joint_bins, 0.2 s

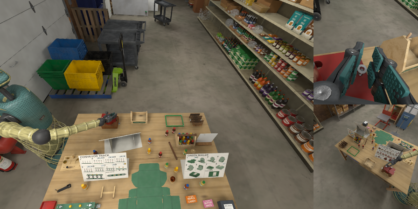R joints 106 8 52 82 30 -11 78, 856 278 186, 23 84 -49, 96 -27 -1, 19. Torso joints 704. Base. Camera 1469 -595 1518, -9 66 -75, 98 20 6

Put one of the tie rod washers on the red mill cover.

127 128 128 128 128 129 127 37 128 128 128 128
